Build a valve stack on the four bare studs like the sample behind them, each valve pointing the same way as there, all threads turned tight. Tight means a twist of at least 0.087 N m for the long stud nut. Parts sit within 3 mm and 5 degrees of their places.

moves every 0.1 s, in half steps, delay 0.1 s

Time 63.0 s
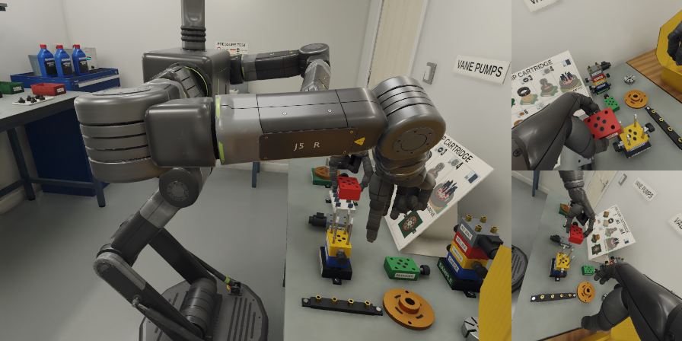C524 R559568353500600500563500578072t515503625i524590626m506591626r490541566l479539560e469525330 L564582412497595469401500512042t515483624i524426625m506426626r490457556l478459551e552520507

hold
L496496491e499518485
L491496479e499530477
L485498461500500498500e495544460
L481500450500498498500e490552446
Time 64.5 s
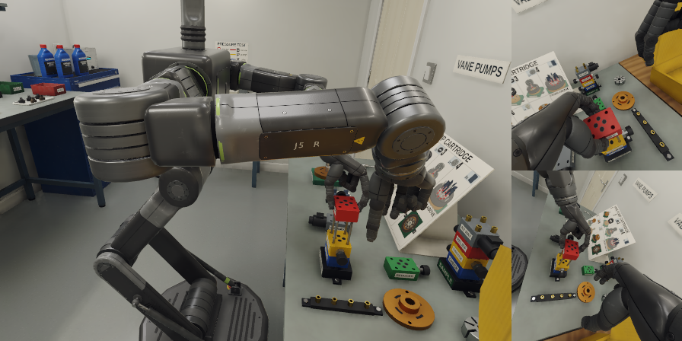C524 R559568353500600500563500578072t515503625i524590626m506591626r490541566l479539560e469525330 L559587397498595470401502511042t515484625i524427625m506427626r490457556l478459551e549540494

hold
hold
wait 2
L499512504
L499532504e495534497
L499560504e488562497
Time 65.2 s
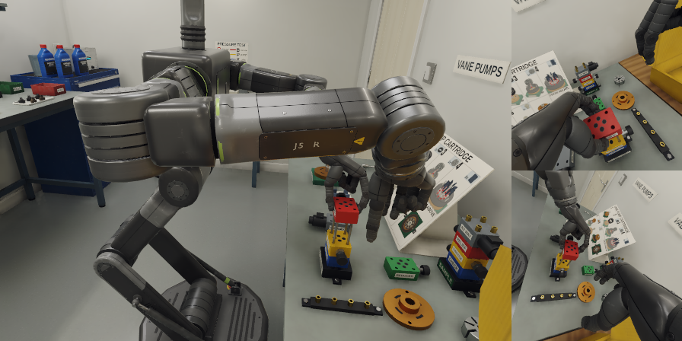C524 R558568353500600500563500578072t515503625i524590626m506591626r490541566l479539560e469525330 L559590398499595470401502511042t515484625i524427625m506427626r490457556l478459551e548542494

L499574504e484576498
L499566504500500500500e484566498
L499546504e486548497
L499522504
L499508504500500500500
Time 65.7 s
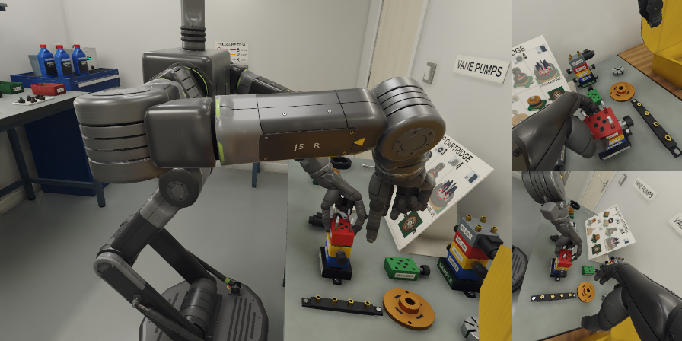C524 R559568353500600500563500578072t515503625i524590626m506591626r490541566l479539560e469525330 L559604398498595470401502511042t515484625i524427625m506427626r490457556l478459551e546556495

L499502504
hold
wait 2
L500496502
hold
hold
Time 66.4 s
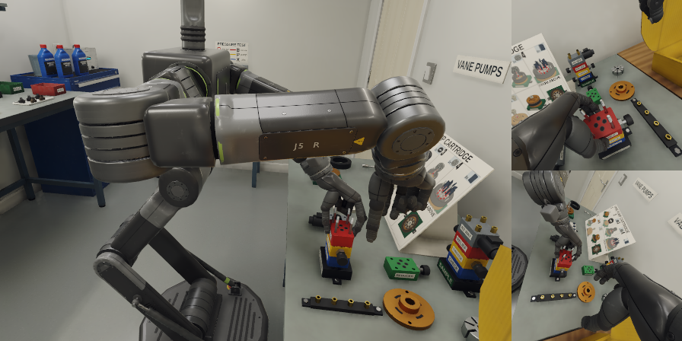C524 R558568353500600500563500578072t515503625i524590626m506591626r490541566l479539560e469525330 L559604398498595470401501511042t515484625i524427625m506427626r490457556l478459551e545556494

hold
hold
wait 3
L500498502500500500500t501476495i499512498m500512496
L500500502t500493499i500503499m500504499
L499502504t500501500i500499500m500499500
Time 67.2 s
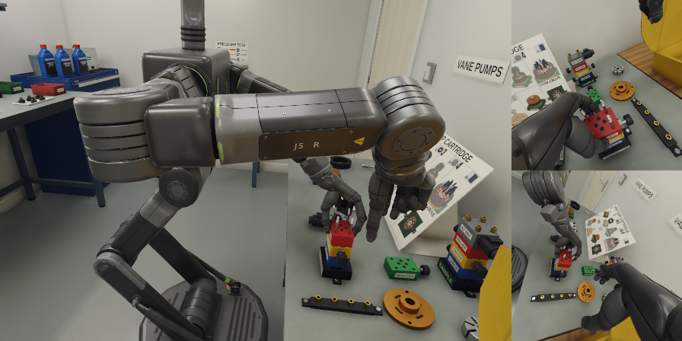C524 R558568353500600500563500578072t515503625i524590626m506591626r490541566l479539560e469525330 L559604398498595470401501511042t515484625i524426625m506426626r490457556l478459551e545556494

Lt500501500i500499500
Lt500501500i500498500m500498500
L498500501t500502500i500498500m500498500
Lt500505500i500494500m500493500r500501502l500501501
Lt500509500i500489500m500489500r500501504l500501503
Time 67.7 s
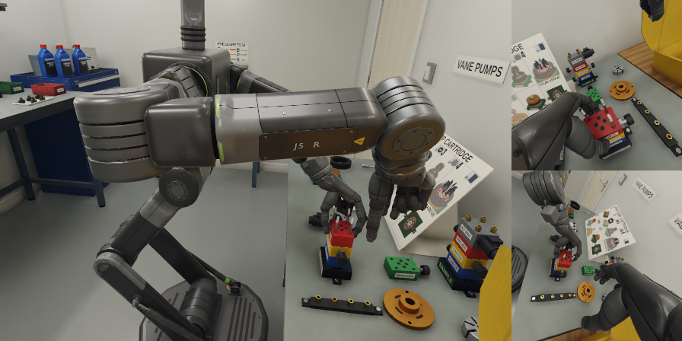C524 R558568353500600500563500578072t515503625i524590626m506591626r490541566l479539560e469525330 L559605398498595470401501511049t515487625i524423625m506423626r490457556l478459551e545556495

Lt500510500i500487500m500487500l501502506
Lt500506500r500501506
hold
Lr499500503l500500502
Li499500500r500500502l500500502
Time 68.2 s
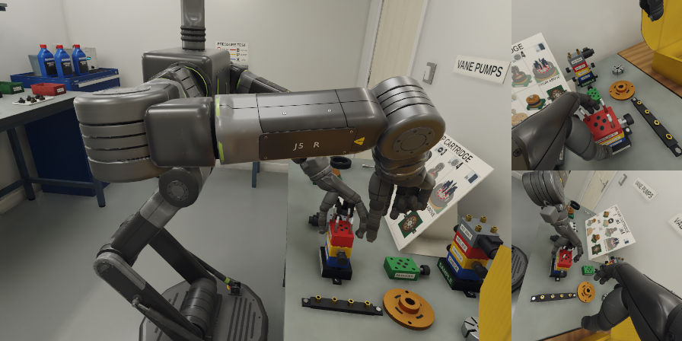C524 R558568353500600500563500578072t515503625i524590626m506591626r490541566l479539560e469525330 L559605398498595470401501511073t515497625i524410625m507409626r490459563l479461557e545556494

Lr500500502
Ll500500502
Lr500501501
Lr500501501
hold
L499494504
L499486506
L500474510
L500454516
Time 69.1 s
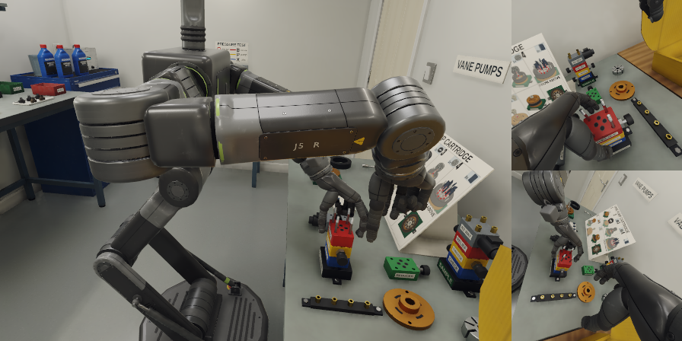C524 R558568353500600500563500578072t515503625i524590626m506591626r490541566l479539560e469525330 L559603398498595470401501511073t515497625i523410625m507409626r490460566l478461560e546555495

L504440528500506500500
L512448546500526500500
L518468562500544500500e530474591
L523492569500558500500
L520504562502562500500
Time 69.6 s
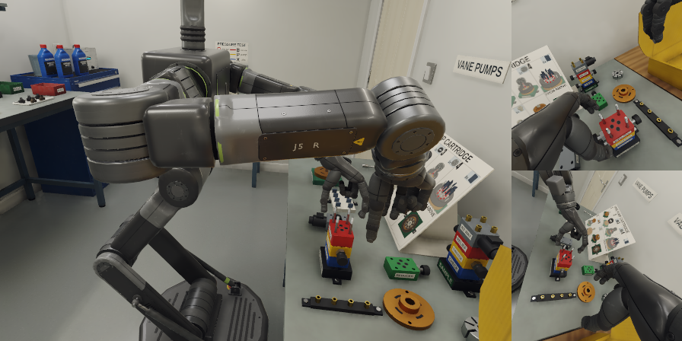C524 R558568353500600501563500578072t515503625i524590626m506591626r490541566l479539560e469525330 L562593407493595471405501530073t515497625i523410625m507409626r490460566l478461560e552550511

L520516556502564500500
L517520549500564500500
L518524547500564500500
L516526545500564500500
L517526543500566498500
